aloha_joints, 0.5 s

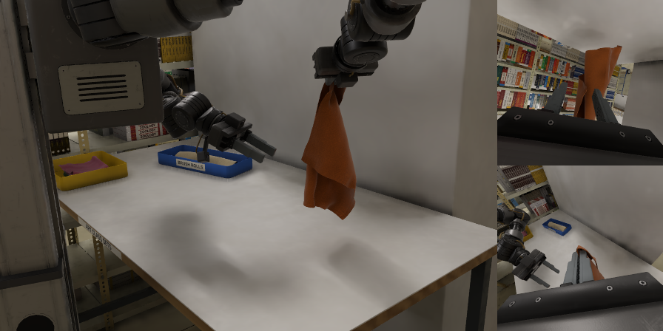R joints 100 40 -114 119 -7 0 -92, 506 -22 385, 19 88 -44, 98 -21 1, 2. L joints 33 43 -94 139 32 -47 26, 382 57 220, 62 -67 -41, 73 68 0, 48. Torso joints 857. Base. Camera 22 -938 514, 29 91 -29, 95 -32 -4
[0.583, 0.758, -1.644, 2.431, 0.555, -0.818, 0.457, 0.44, 1.752, 0.697, -1.987, 2.079, -0.122, 0.001, -1.602, 0.02, 0.857, 0.000, 0.000, 0.000]

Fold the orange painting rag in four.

[0.555, 0.605, -1.512, 2.474, 0.645, -1.025, 0.310, 0.36, 1.752, 0.698, -1.987, 2.079, -0.122, 0.003, -1.603, 0.00, 0.857, 0.000, 0.000, 0.000]
